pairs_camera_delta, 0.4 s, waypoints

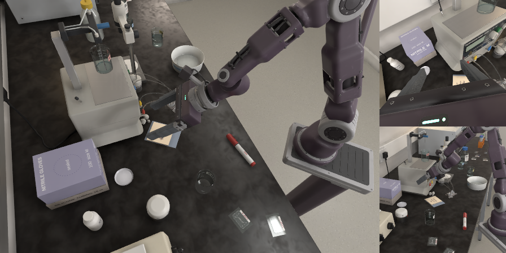R -100 -18 698, -80 33 50, 1 -83 55, 92. Camera 738, 8 -55 -83

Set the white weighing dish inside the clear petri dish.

position x=-62 y=+89 z=-13 rotation rx=+1.5 ry=-6.3 rz=-9.2
